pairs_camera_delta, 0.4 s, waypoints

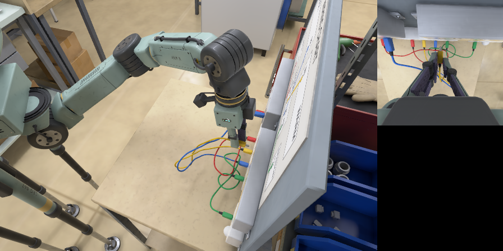R 119 33 592, 22 63 75, -36 76 -54, 11. Base. Camera 716, -4 -59 -81

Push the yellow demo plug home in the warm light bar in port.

position x=+18 y=+5 z=-5 rotation rx=+0.1 ry=+0.1 rz=-0.7 grip=-11 | base forward=+0 left=+0 turn_left=+0.0
